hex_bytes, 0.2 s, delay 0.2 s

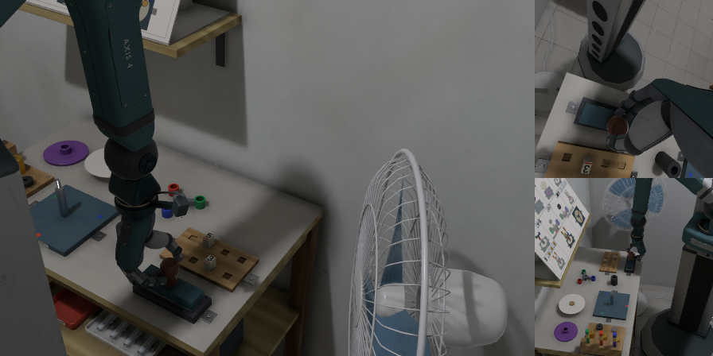R -139 705 704, 49 80 36, -64 60 -47, 30, tips 16 23 125, 24 69 125, 6 68 125. Camera 785, 3 59 81, 100 -4 0

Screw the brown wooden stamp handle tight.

7FC7FB808800800800DD180B8C57CD7F47A57F58007B17E9
